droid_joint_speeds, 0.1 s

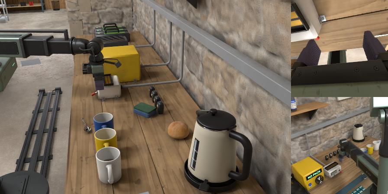R joints 18 89 89 0 -90 -18, 600 -182 123, 0 0 -100, 0 -100 0, 94. Torso joints 716. Base. Camera 579 -1468 667, 17 88 -44, 98 -20 -2

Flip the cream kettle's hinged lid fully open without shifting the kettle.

[0.00, 0.000, 0.000, 0.00, 0.00, 0.00, 0.00, 0.102, 0.000, 0.000, 0.00]
